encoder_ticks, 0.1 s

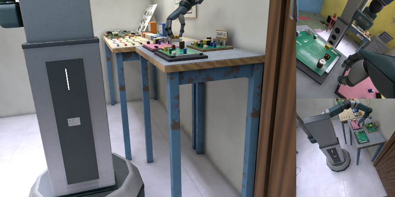R joints 83 69 54 95 -170, 102 -530 881, -11 0 -99, 2 100 0, 28, tips 15 25 124, 24 69 126, 6 69 125. Torso joints 673. Base. Camera -1161 -74 993, 93 -21 -31, -24 -97 -6
2994,2828,2662,3127,116,28,15,25,124,24,69,126,6,69,125,673,0,0,2048

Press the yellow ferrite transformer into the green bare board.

2994,2829,2662,3127,117,28,15,26,124,24,69,126,6,69,125,673,54,0,2048
